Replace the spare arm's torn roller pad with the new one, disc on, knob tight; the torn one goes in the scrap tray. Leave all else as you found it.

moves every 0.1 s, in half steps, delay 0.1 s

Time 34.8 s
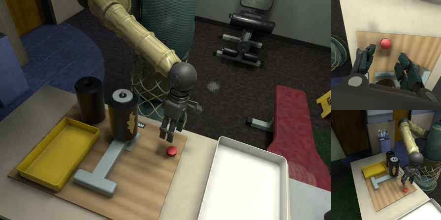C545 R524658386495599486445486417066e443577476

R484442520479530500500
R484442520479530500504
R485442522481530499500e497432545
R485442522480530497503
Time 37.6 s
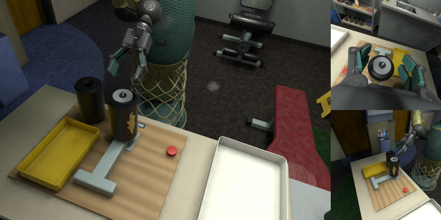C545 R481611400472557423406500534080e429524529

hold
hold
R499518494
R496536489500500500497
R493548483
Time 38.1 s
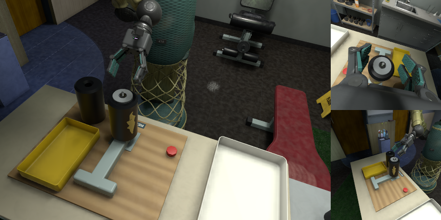C545 R481612400472557423406500534080e429525528

R493546483
R495536487
R497526490
R498514496
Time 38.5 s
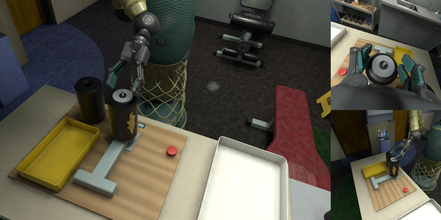C545 R480621396472557423406500534077e429528522

R500504500
hold
R500498500500500500477
R500500500
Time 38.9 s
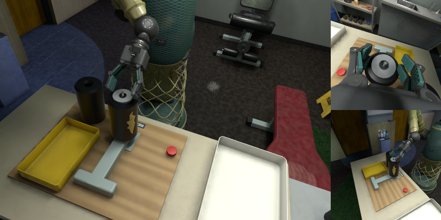C545 R480623396472557423406500534077e429529521

hold
R503500501
hold
hold
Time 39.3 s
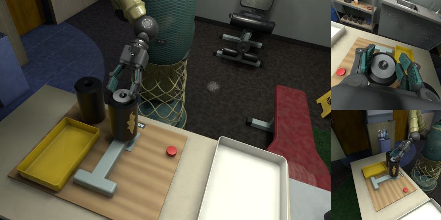C545 R479623396472557423406500534064e429529521

R503472501
R500444500
R503424501
R505426493
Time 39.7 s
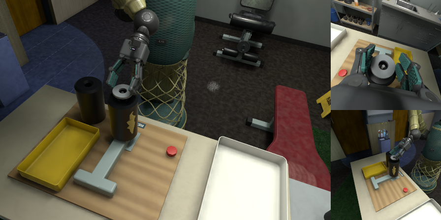C545 R479616396472557423406500534064e429528523

R521460459500504500500
R539498426498508501500
R549534411498510501500
R549550414498510501500e577544421
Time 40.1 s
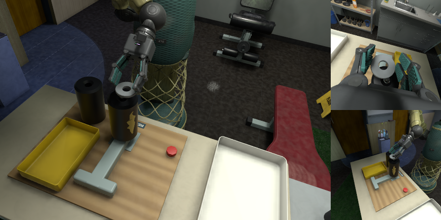C545 R485610385469557424407500537064e434528520

R543560421497508499500e576550422
R541568425497508499500
R538580429498508501500
R534590438500510500500
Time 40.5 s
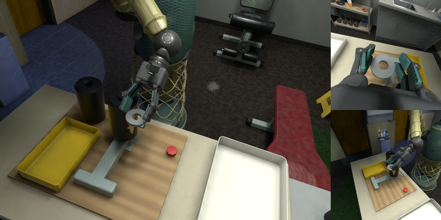C545 R494623368464557426410500544064e449539503

R528596448498510501500
R523600455498510501500
R519606464498508501500
R516610471500508500500
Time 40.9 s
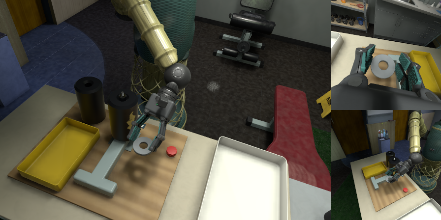C545 R500644357458557429414500551064e462555488

R515610473500508500500e544574455
R513608477499508498500
R511598483497506499500
R506586490498504501500
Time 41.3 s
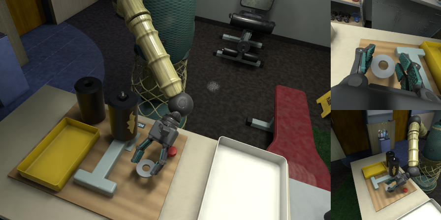C545 R503667352454557432417500556064e470571478

R503566496
R502546499
R501528502
R501518502
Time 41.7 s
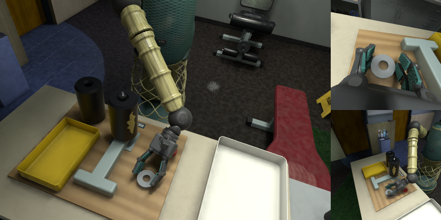C545 R503680351453556432418500557064e474581474

R500510500
R500504500
hold
hold
R501500502500500500513
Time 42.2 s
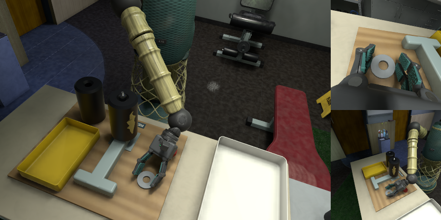C545 R504682351453556432418500557064e474582473

R503498501
hold
hold
R500498500
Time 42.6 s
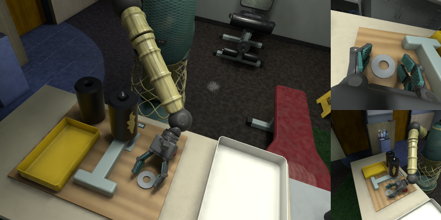C545 R504682351453556432418500557077e474582473

hold
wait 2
R500472500
R499442503500500500505
R497414511500496500500e485442527
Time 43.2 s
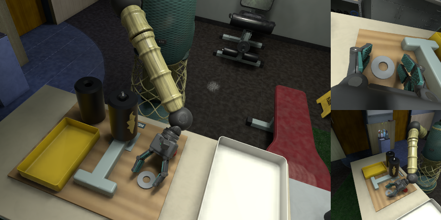C545 R504678350453556432418500557078e474581473

R495402516500492500506e478428535
R492396523500488500500
R489394526500486500506
R489396529500484500500
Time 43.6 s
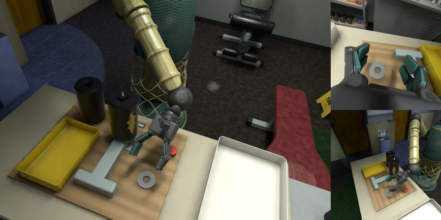C545 R502657354458556429414500551090e469566481

R490396531500482500505
R490400531500482500500
R489398534500482500506
R485404543500480500500e441434562
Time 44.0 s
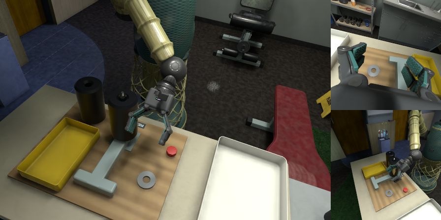C545 R500635361468556423408500539102e458550492

R479412553500478500506e433436569
R474426569500476500500e421440576
R470446583500476500500e414448579
R465472590500476500500e411458579
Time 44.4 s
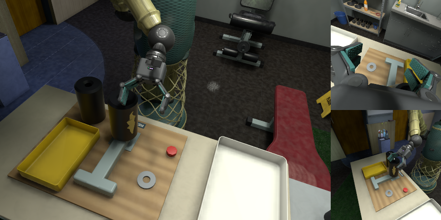C545 R496617374481555419403500523112e443537507

R462494596502478499500
R462512596502480499500
R462522596500482500500
R463530595500482500500
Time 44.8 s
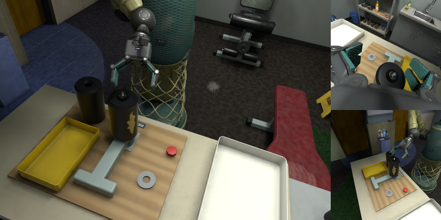C545 R488616395495555417400500507112e424530523

R463532595502482499500
R463536586502484499500
R466542571503486501500
R479544525501490502500
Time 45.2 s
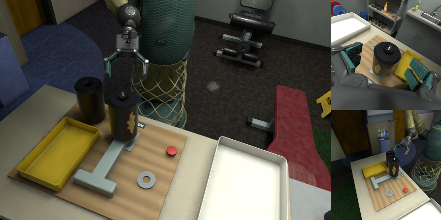C545 R480623414505555416400500494112e404531535

R493540483
R501526472
R501510486
hold
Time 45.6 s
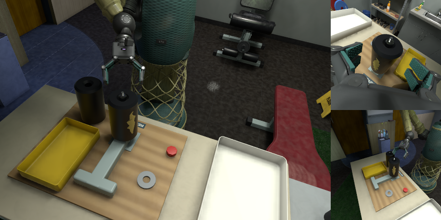C545 R478630413508555417400500490112e398536533

hold
hold
R502502499
hold
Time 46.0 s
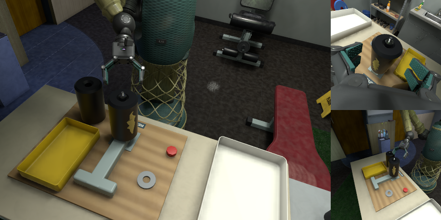C545 R478630413508555417400500491112e398536532

hold
R503512480
R505524463
R507532450
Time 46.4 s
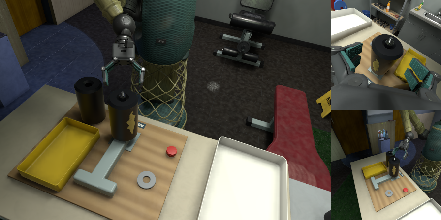C545 R478631410508555417400500491112e399537531

R506532449e516522455
R504530450e516524455
R504530454e512524459
R504524461
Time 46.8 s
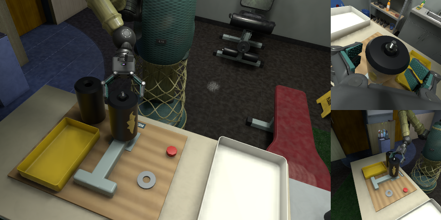C545 R480638399508555417400500491112e402542521

R502516471
R501508486
hold
hold
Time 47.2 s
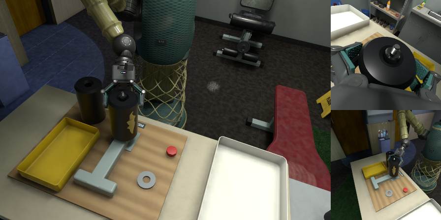C545 R480641394508555417400500491112e404545515

R501498502500500500479
hold
hold
hold
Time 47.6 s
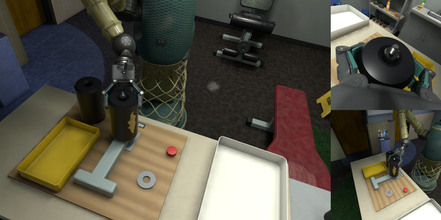C545 R480641394508555417400500491101e404545515

hold
hold
R502472499
R500440500
R502410504
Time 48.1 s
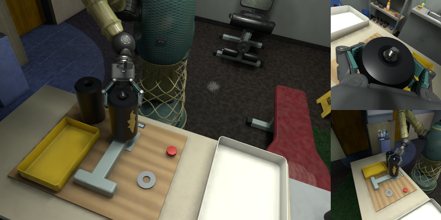C545 R479638394508555417400500491101e404544516

R502400504
R503398501e538440557
R501400502e540444556
R501400502e534452554
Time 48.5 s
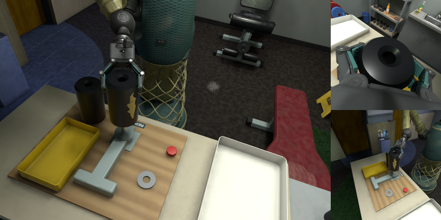C545 R480618394508555417400500490101e410533527

R501400502
R501400502
R501400502
R495402498
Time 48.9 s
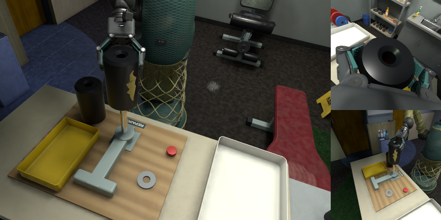C545 R480597394508555417400500491101e416524538

R484406493
R454444475499506498500
R424490457499510498500
R412528448500510500500
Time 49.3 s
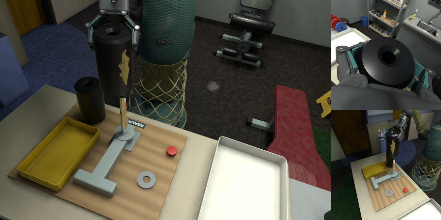C545 R473581391506555417400500494101e411525541

R413550450500510500500
R420562455498510501500
R425568459498512501500
R428570460500512500500
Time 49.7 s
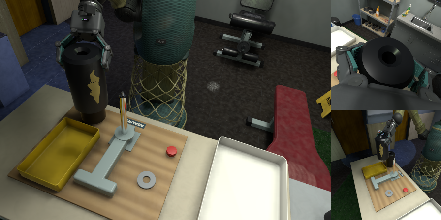C545 R455593380500555417400500501101e406530535

R427570458500510500500e498522462
R425570459500510500500
R425570459500510500500
R428570460500510500500
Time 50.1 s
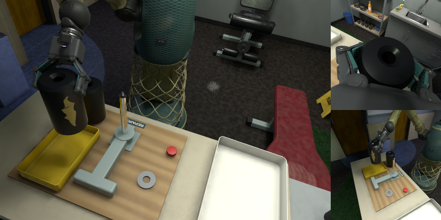C545 R438608371493555417400501508101e405535527

R428572460501510502500
R438576466499510503500
R452580474498508501500
R474572487
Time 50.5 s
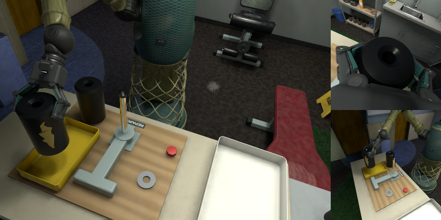C545 R424625362487555418401500515101e402544518

R491558496500502500500
R501532502
R504512503
hold
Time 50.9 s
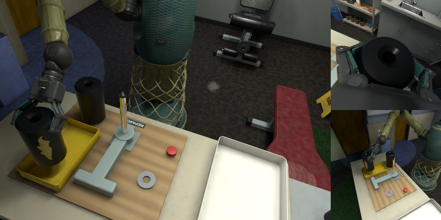C545 R421636361486555418401500517101e399551513

hold
hold
R503522501
R503546501
R500562500
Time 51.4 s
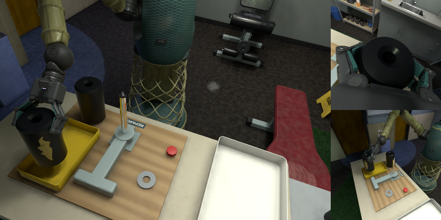C545 R421637361486555418401500517101e398552512

R498558501
R502542504
R504528503
R504512503
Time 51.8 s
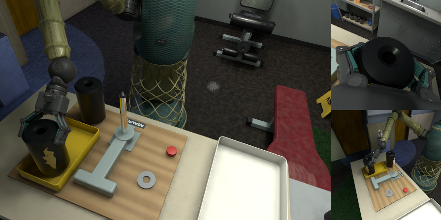C545 R421650361486555418401500517101e394560508

Re505500497
R501506502
hold
R500506500500500500510
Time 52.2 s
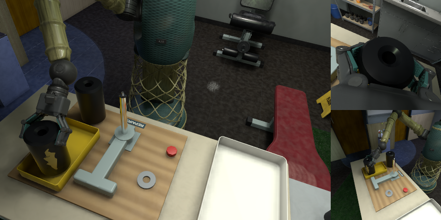C545 R421651361486555418401500517101e394560508

R500502500
R501498502
R501492502
hold
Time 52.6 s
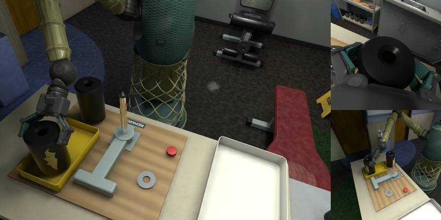C545 R421651361486555418401500517112e394560508

hold
hold
hold
hold
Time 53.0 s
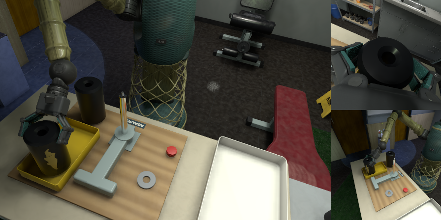C545 R421651361486555418401500517112e394560508

R505478518
R509454536
R512432555
R516428567
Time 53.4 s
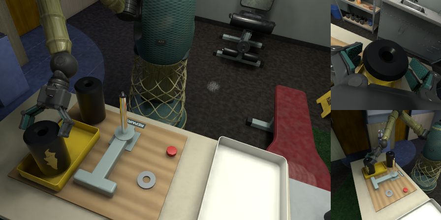C545 R422644366486555418401500517112e393556512

R522444581
R529464594502498499500e485454572
R532480599e481462570
R534488603504498500500e479470569
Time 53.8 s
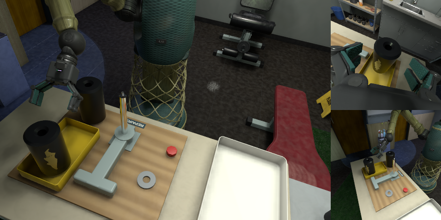C545 R427634384487555417401500516112e390546526

R535492604504498500500e478476567
R535492604503498501500e478478567
R535492604503496501500e482480567
R535492602e484480566
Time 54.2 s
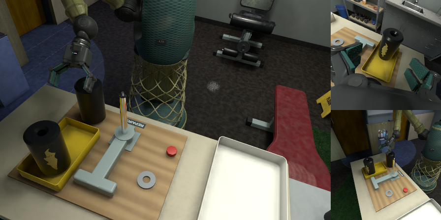C545 R434631407488556418401500514112e385541541

R535488602504498498500e487478569
R534484600504498498500e490478569
R533486598503498501500e495480566
R532494587503496501500e481500552
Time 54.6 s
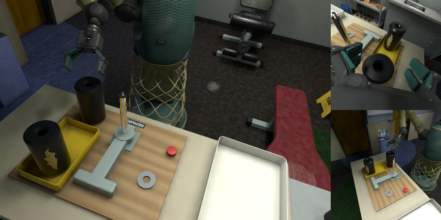C545 R441629429490557419401501512112e381537556

R521516543e464530509
R507536501e470536471
R500534484e487522468
R501514490
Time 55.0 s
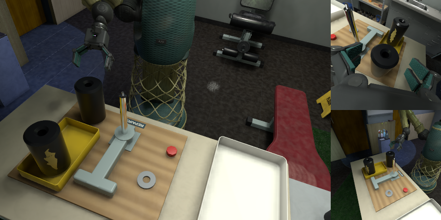C545 R444633436491558419401500511112e376541559

hold
hold
hold
hold
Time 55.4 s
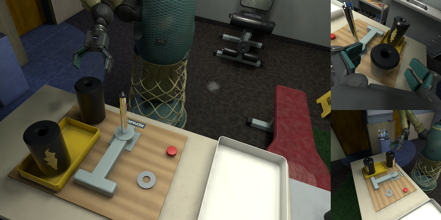C545 R444633435491558419401500511112e375542557

R499518489
R495538478
R491550466
R492550465
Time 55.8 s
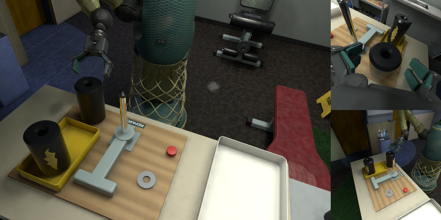C545 R443639432491558419401500511112e375544553

R497548465
R498546467
R498538471
R498528480
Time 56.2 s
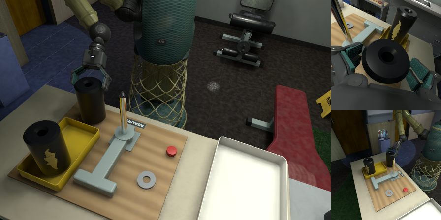C545 R442648425491558419401500511112e374550543

R500512491
hold
hold
R501500502500500500479
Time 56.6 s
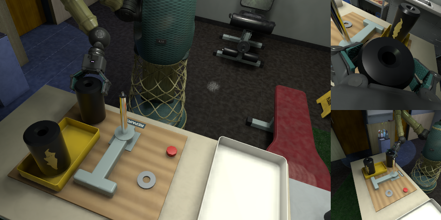C545 R442652423491558419401500511112e374553539

hold
hold
hold
hold
